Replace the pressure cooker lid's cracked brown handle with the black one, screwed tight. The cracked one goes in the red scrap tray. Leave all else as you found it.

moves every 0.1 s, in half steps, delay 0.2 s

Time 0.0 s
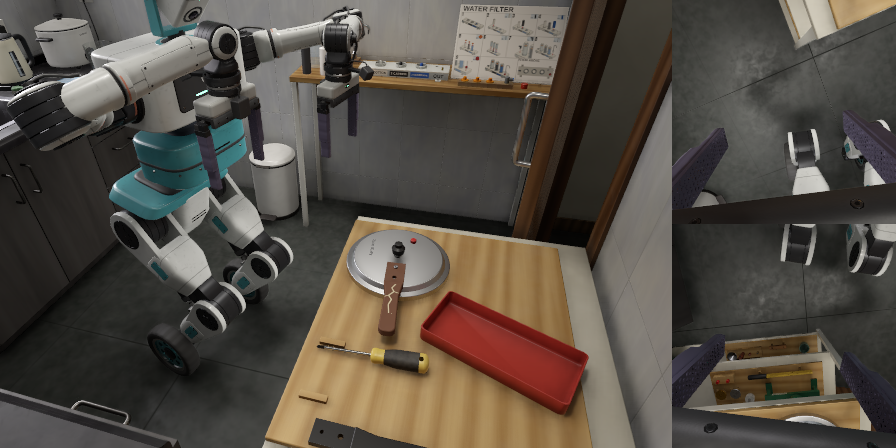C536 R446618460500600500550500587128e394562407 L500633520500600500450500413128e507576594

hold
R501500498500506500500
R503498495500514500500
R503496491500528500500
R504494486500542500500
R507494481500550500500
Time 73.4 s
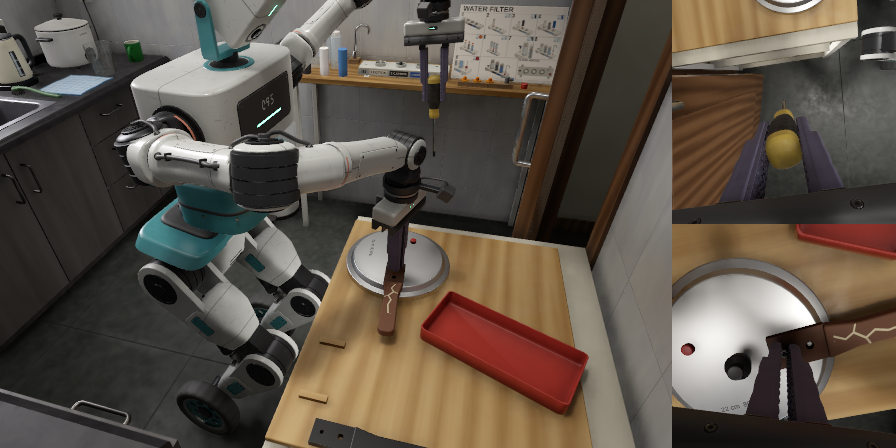C536 R528658427500600500460500408007e477572376 L557600511508599488404511526029e513549582

R502500501502390499500 L500498500
R501500502502390499500
R500500500500390500500
R500500500500390500500e499504498
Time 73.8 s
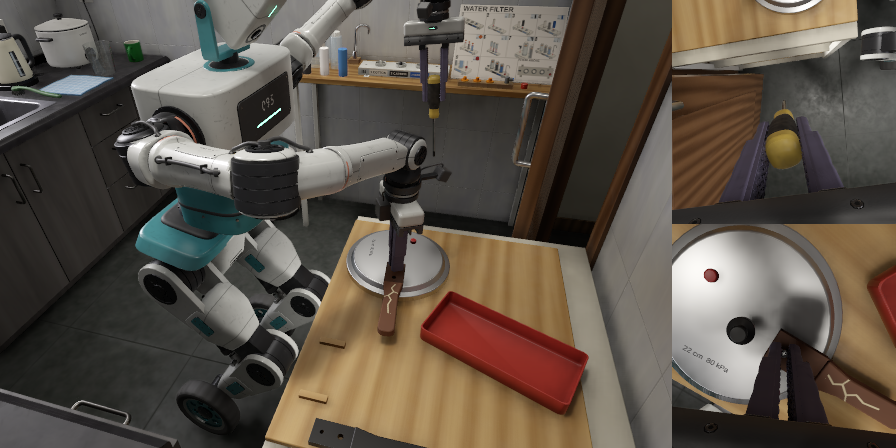C536 R528658427500600500540500408007e477575375 L557600511508599488404511526029e513549582

R501500502500390500500
R501500502500390500500
R501500502500388500500
R500500500502388499500
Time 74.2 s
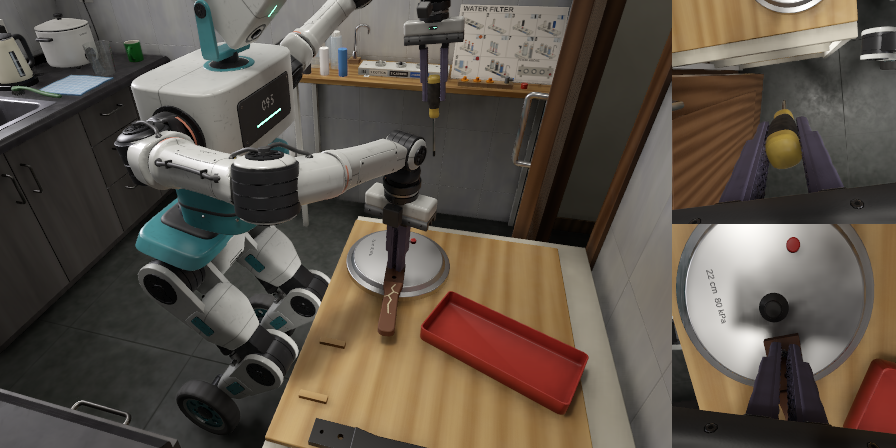C536 R529657427500600499595500467007e477576374 L557600511508599488404511526029e513549582

R500500500501390502500
R500500500501390502500e503500503
R501500502500390500500
R500500500500390500500
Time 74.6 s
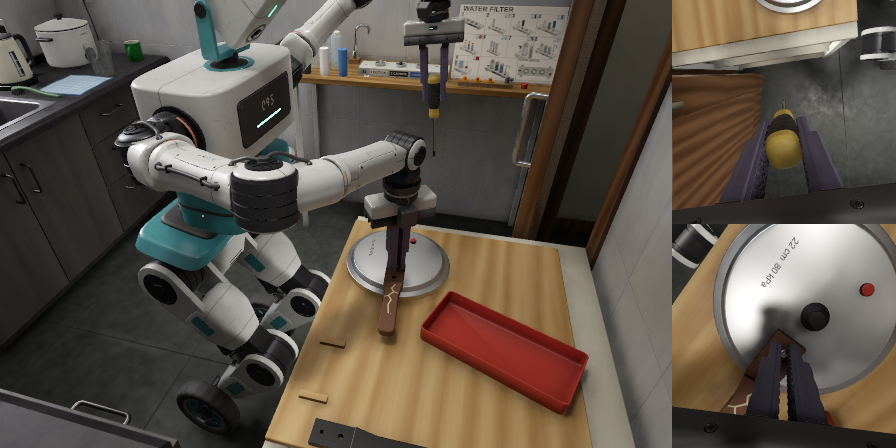C536 R529658427500600500592500539007e477578374 L557600511508599488404511526029e513549582

R498500501500390500500
R500498500500390500500
R500498500500390500500
R500498500500390500500
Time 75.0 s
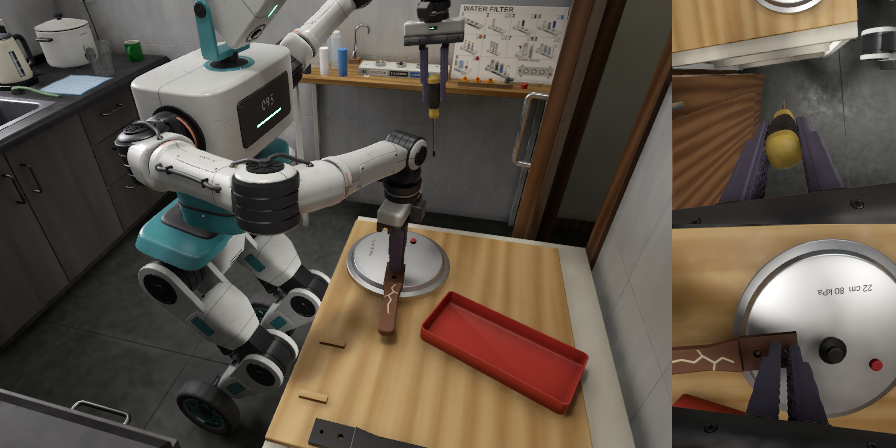C536 R529657427500600500524500597007e477579373 L557600511508599488404511526029e513549582

R500498500500392500500e500500500
R498498501500424500500
R500498500500466500500
hold
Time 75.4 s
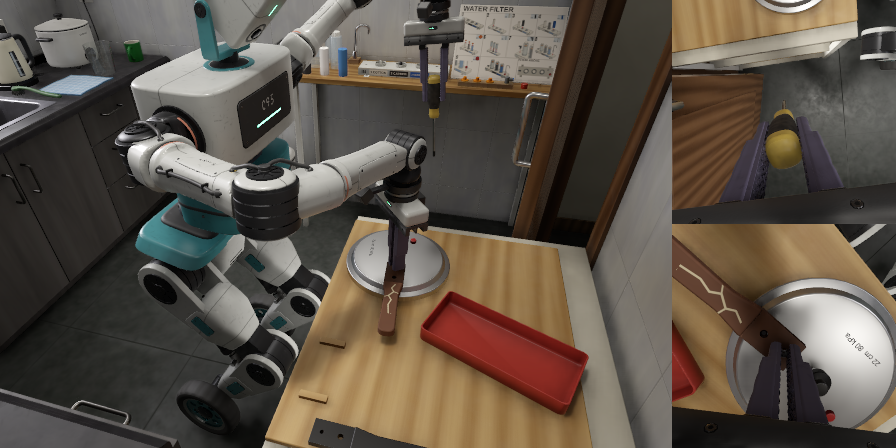C536 R529657427500600500448500585007e477580373 L557600511508599488404511526029e513549582

hold
R500496500
R500492500
R500486500
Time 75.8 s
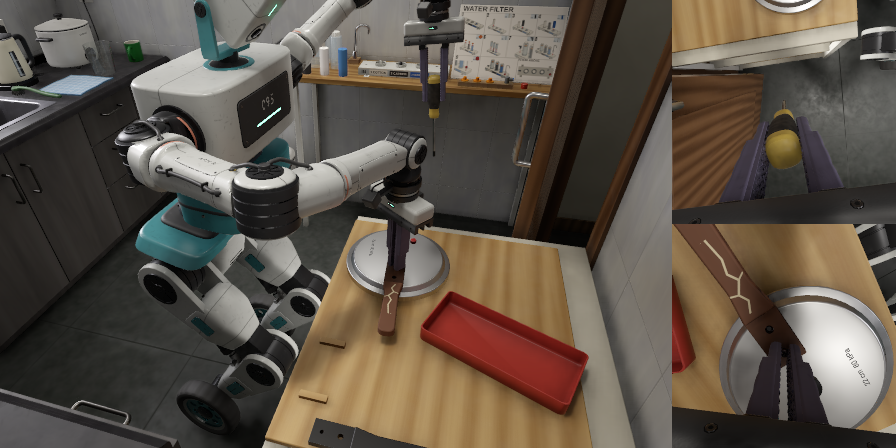C536 R529657427500600500441500581007e477580373 L557600511508599488404511526029e513549582

R500482500
R500484500
R500490500
R500494500
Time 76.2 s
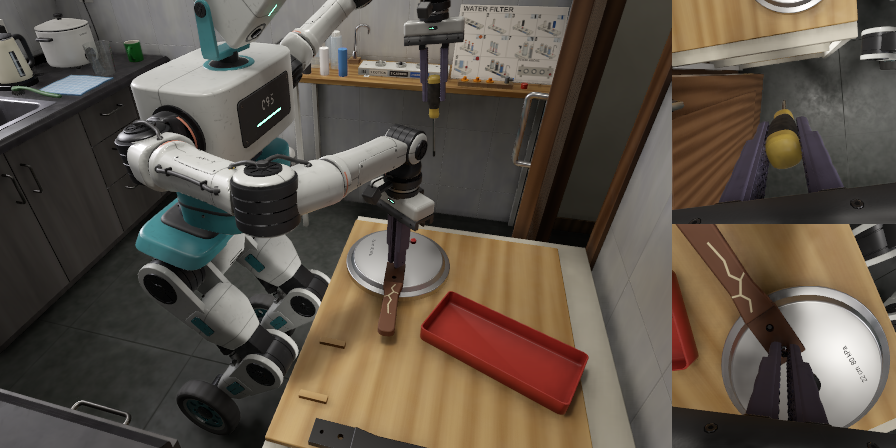C536 R529654427500600500441500581007e476578373 L557600511508599488404511526029e513549582

hold
hold
hold
R496500495500514500500
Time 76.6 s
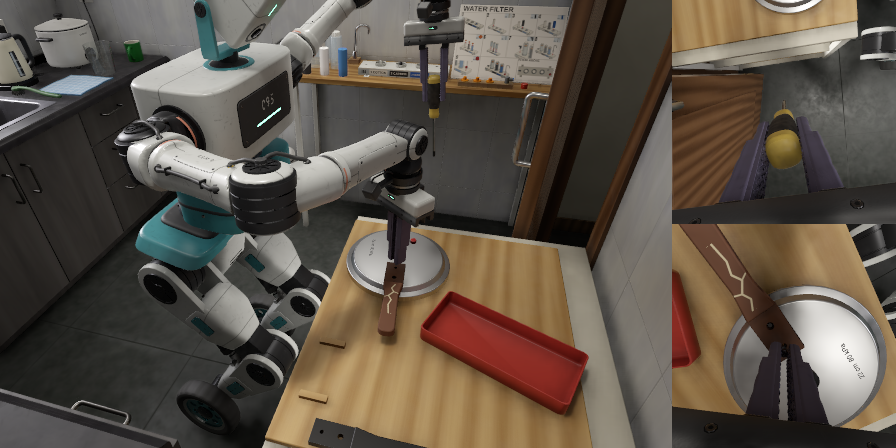C536 R529652427500600500441500581007e476578373 L557600511508599488404511526029e513549582

R494498487500532500500
R488494474500554500500
R485492465500572500500
R484492461500584500500
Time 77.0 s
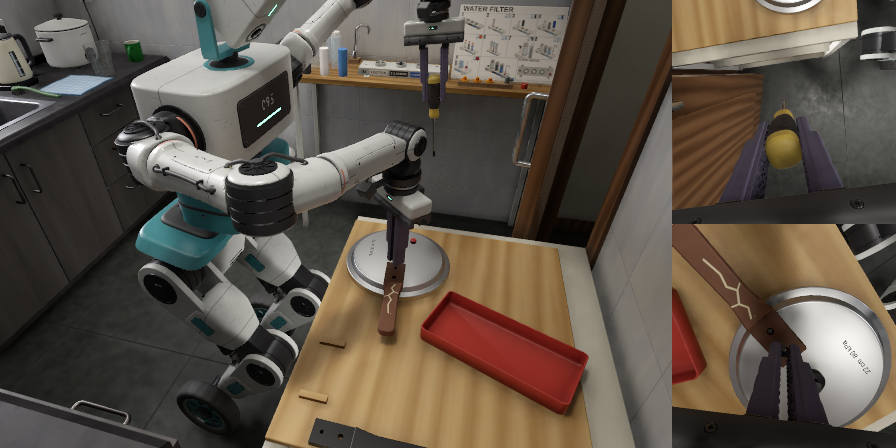C536 R527652424500600500462500592007e474578371 L557600511508599488404511526029e513549582

R482492461501588502500e472486477
R482494460499588502500e470484478
R482496460499588502500e470490478
R482500460500590500500e470496478
